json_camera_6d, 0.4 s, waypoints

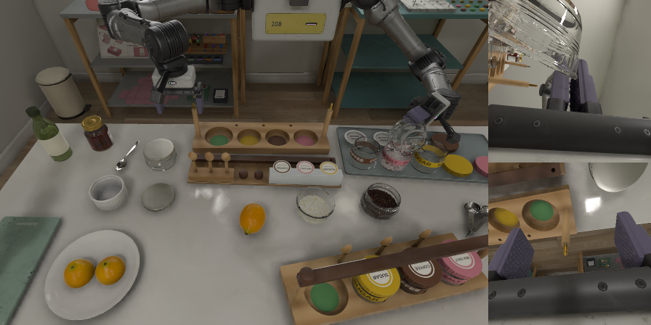R -168 -149 751, 0 68 74, -100 0 1, 94. L 457 -120 769, -81 32 -49, 23 -60 -77, 6. Base. Camera 646, -1 -68 -74
{"right": {"position": [-0.168, -0.149, 0.751], "rotation": [-0.011, 0.737, -0.675, -1.000, -0.005, 0.011], "gripper": 0.094}, "left": {"position": [0.457, -0.120, 0.769], "rotation": [0.542, 0.734, -0.409, 0.232, -0.598, -0.767], "gripper": 0.006}, "base": [0.000, 0.000, 0.000]}

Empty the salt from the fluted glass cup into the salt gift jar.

{"right": {"position": [-0.167, -0.149, 0.751], "rotation": [-0.011, 0.737, -0.675, -1.000, -0.005, 0.011], "gripper": 0.094}, "left": {"position": [0.457, -0.123, 0.775], "rotation": [0.541, 0.703, -0.462, 0.233, -0.652, -0.721], "gripper": 0.000}, "base": [0.000, 0.000, 0.000]}
